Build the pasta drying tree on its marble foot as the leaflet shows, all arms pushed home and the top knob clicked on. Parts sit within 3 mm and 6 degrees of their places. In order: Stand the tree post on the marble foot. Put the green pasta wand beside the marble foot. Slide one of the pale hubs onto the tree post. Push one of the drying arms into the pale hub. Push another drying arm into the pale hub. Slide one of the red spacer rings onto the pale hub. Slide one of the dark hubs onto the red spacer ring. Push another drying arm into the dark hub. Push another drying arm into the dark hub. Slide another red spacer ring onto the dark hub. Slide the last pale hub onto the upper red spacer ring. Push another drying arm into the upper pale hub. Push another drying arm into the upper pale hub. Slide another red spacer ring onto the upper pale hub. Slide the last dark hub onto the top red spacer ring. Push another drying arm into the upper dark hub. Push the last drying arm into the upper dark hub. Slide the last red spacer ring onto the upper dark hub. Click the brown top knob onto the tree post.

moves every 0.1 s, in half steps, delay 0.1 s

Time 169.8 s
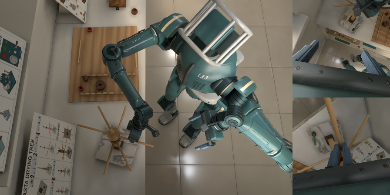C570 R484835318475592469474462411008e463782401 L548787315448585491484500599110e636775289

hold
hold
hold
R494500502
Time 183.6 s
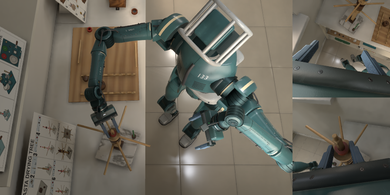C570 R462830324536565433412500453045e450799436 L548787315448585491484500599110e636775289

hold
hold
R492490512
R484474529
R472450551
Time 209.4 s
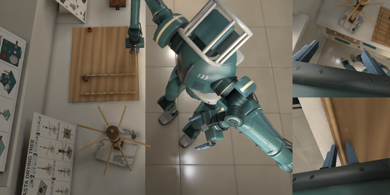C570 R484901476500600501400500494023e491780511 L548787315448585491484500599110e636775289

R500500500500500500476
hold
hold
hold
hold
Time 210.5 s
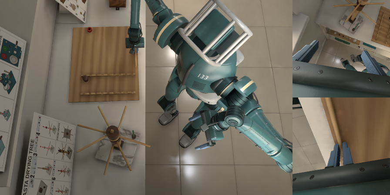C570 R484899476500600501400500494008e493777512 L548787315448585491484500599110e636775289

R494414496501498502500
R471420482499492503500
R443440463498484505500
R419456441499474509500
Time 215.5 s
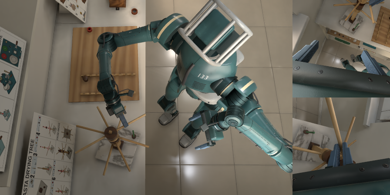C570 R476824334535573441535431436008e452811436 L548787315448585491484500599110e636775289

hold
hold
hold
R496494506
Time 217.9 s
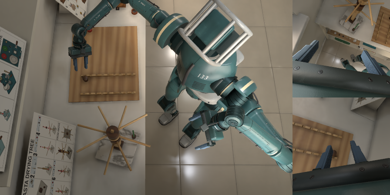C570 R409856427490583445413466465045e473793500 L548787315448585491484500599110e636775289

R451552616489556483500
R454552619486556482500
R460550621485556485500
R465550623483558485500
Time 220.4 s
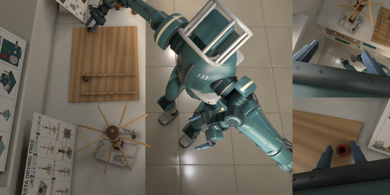C570 R408899515437566458444499583045e474807499 L548787315448585491484500599110e636775289

Re497504493
hold
hold
hold
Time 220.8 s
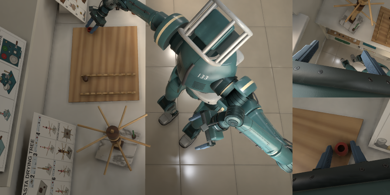C570 R408900515437566458444499583045e474808498 L548787315448585491484500599110e636775289

R500500500500500500460
R500500500500500500460
R500500500500500500460
hold
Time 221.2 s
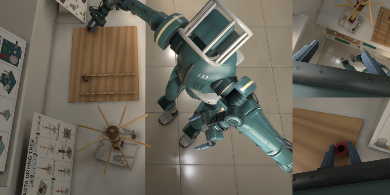C570 R408900515437566458444499583031e474808498 L548787315448585491484500599110e636775289

hold
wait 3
R500482500
R500460500
R500428500
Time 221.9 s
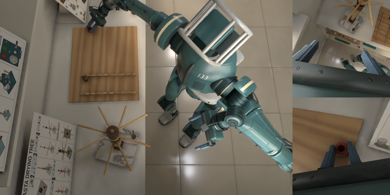C570 R408898515437566459444499583030e474804500 L548787315448585491484500599110e636775289

R496410491
R479414465500494500500
R460436435497488499500
R448454407497482499500
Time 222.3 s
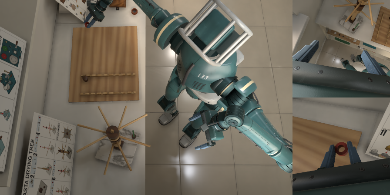C570 R405882510438566458443499582030e480789506 L549787315448585491484500599110e636775289

R449460389500480500500
R459458381500478500500
R472458377500476500500
R483456373500474500500
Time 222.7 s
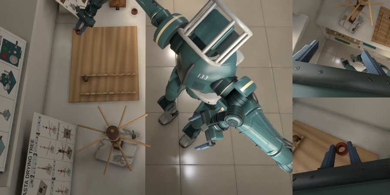C570 R395873487445566449432499573030e480786505 L548787315448585491484500599110e636775289

R492456373498474501500
R504454375498474501500
R512454374500472500500
R519452375500472500500
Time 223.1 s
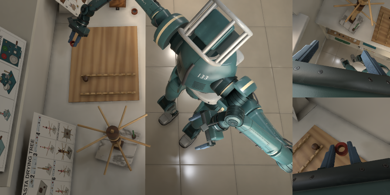C570 R393864460455565439419499559030e479785504 L548787315448585491484500599110e636775289

R524454377500472500500
R532452374500472500500
R536452379500472500500
R541452381500472500500
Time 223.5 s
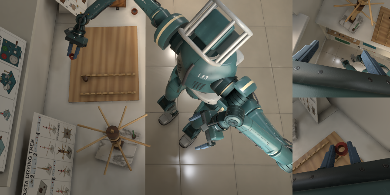C570 R398854434468565432409499542030e476786502 L548787315448585491484500599110e636775289

R544452382500472500500
R546452383500472500500
R550454386500474500500
R555454388500474500500
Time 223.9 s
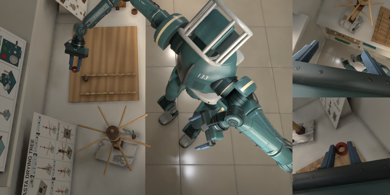C570 R407844409482566427403499523030e471796498 L548787315448585491484500599110e636775289

R557452387498472501500e465552452
R560454390497472499500
R563454391500472500500
R565454392500474500500
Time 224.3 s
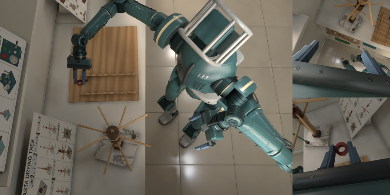C570 R419834385497565424400500504030e463807486 L548787315448585491484500599110e636775289

R566454394500474500500
R567456396500474500500
R571454394500472500500
R572454398498474501500
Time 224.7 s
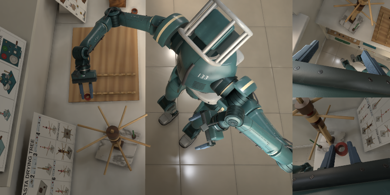C570 R433825362512565425401500484030e455812466 L548787315448585491484500599110e636775289

R574456402500474500500
R576454401500474500500
R577454400500474500500
R573458406498476501500
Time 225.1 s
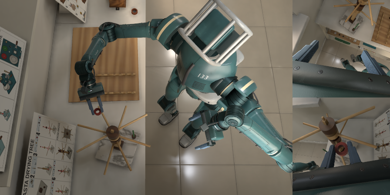C570 R448815341526565429406500466030e451810443 L548787315448585491484500599110e636775289

R567462418498478501500
R552470437500484500500
R533480460499490498500
R516490482
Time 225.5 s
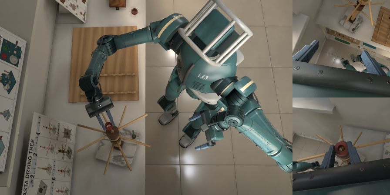C570 R460808326535565433412500453030e452807429 L548787315448585491484500599110e636775289

R505498496
R500500500
hold
R500502500
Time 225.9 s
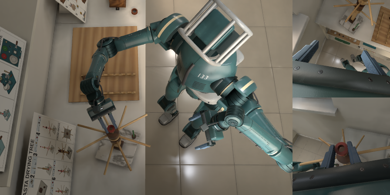C570 R462807323537564433412500452030e453806426 L548787315448585491484500599110e636775289

R498508501501500502500
R499516503
R499524503
R501528502
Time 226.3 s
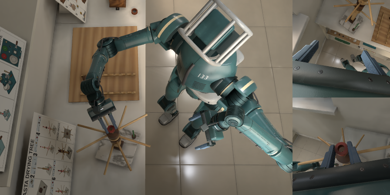C570 R462810324536565433412499452030e453807427 L548787315448585491484500599110e636775289

R500526500
R500526500
R500522500
R500518500
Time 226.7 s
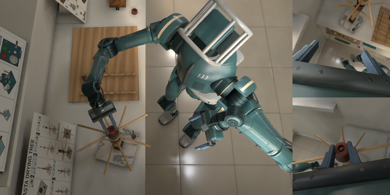C570 R462815324536565433412499452030e453810428 L548787315448585491484500599110e636775289

R500512500501500502500
hold
hold
hold
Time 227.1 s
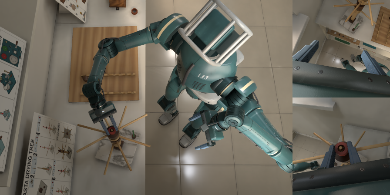C570 R462817324536565433412499452030e453811428 L548787315448585491484500599110e636775289

R500504500
R500510500
R500514500
R500514500
hold
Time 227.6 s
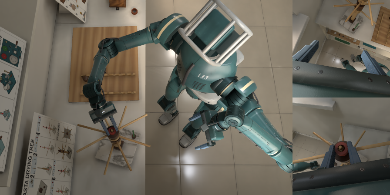C570 R462819324536565433412499452030e453812429 L548787315448585491484500599110e636775289

R500504500500500500515
hold
hold
hold
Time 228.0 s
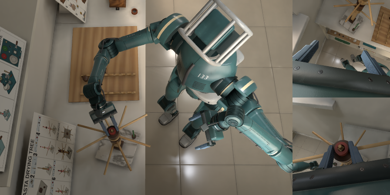C570 R462820324536565433412499452045e453812429 L548787315448585491484500599110e636775289

hold
hold
R492490512
R484474529
R472450551
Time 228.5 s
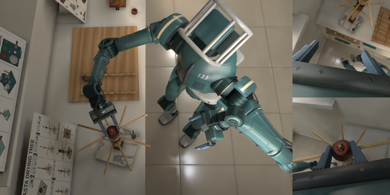C570 R461819325536566433412499452045e453811431 L548787315448585491484500599110e636775289

R464440569500500500497
R459468578
R456508581503502501500
R453550585504504500500
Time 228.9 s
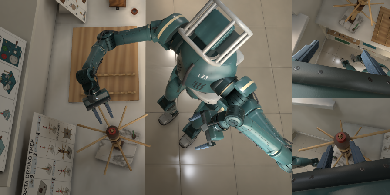C570 R453810340535566433412499452042e451809443 L548787315448585491484500599110e636775289

R451574590505506502500
R452586592505506502500
R451588594505506502500
R450588593505504502500
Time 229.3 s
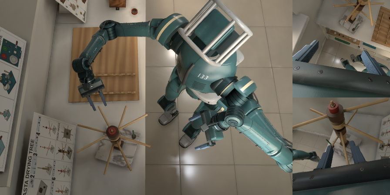C570 R445823356532568434410499456042e453813458 L548787315448585491484500599110e636775289

R451586590505504502500
R450586593505506502500
R449586595505508502500
R450586593505506502500
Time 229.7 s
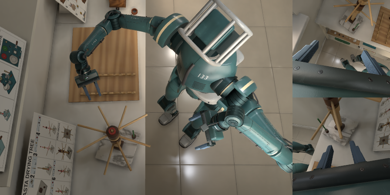C570 R433844379528571435409499460042e461814478 L548787315448585491484500599110e636775289

R450588593507506501500
R449586591504506500500
R449586591505506502500
R449588595505506502500
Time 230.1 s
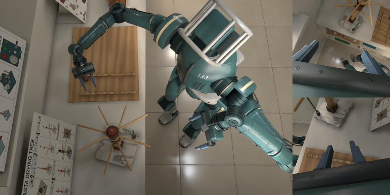C570 R423862399525573437407500463042e465814485 L548787315448585491484500599110e636775289

R451588594505506502500
R451584590505506502500
R455578580505506502500
R467558561505504502500
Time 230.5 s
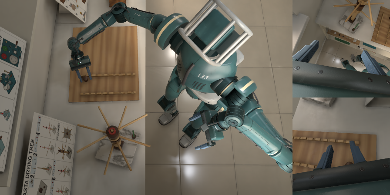C570 R413880419521576439406500467042e466818484 L548787315448585491484500599110e636775289

R480540541504502500500
R489518520503502501500
hold
hold
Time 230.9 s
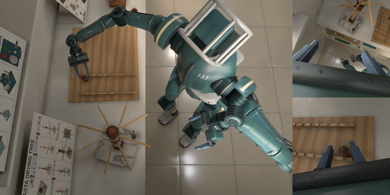C570 R410887426520577440405500469042e466820482 L548787315448585491484500599110e636775289

hold
R502510499
R502524499
R502542499
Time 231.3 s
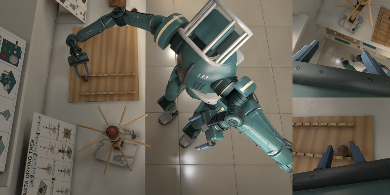C570 R410888426520577440405500469042e466821482 L548787315448585491484500599110e636775289

R500552500
R500548500
R500532500
R500516500
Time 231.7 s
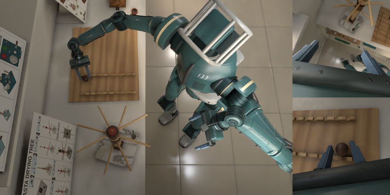C570 R410898426520577440405500469042e466826477 L548787315448585491484500599110e636775289

hold
hold
R500500500502500499460
R500500500502500499460
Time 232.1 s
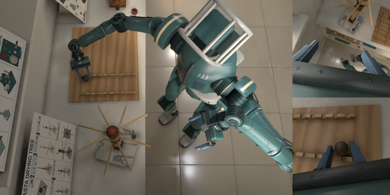C570 R410899427520578440405500469042e466826477 L548787315448585491484500599110e636775289

R500500500500500500460
R500500500500500500466
R500500500
hold
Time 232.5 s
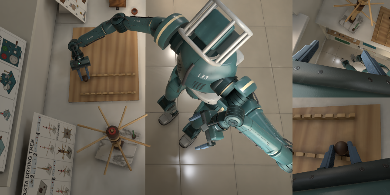C570 R410899427520578441405501469032e465826477 L548787315448585491484500599110e636775289

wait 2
R500482500
R500460500
R502426499
R506402493
